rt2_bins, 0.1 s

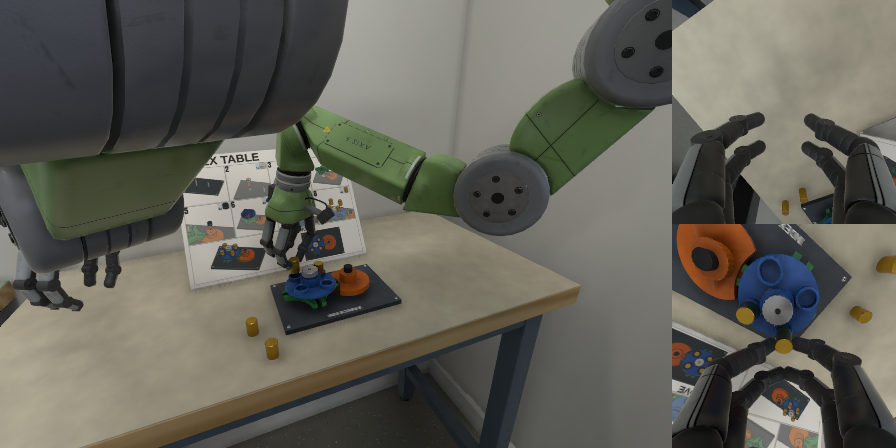R 488 -1 902, 20 8 -98, -37 93 0, 13, tips 18 -14 146, 18 15 146, -18 5 142, -18 -5 142. L 542 322 922, 0 0 -100, 74 -67 0, 43, tips 18 30 146, 18 -30 146, -18 -30 146, -18 30 146. Base. Camera -24 217 1183, 78 -51 -37, -56 -83 -3

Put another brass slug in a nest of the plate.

0 129 128 125 130 128 128 255 128 128 128 128 128 128 128 128 128 128 128 128 128 128 128 128 128 128 166 128 128 128 128 128 128 128 128 128 128 128 128 128 128 128
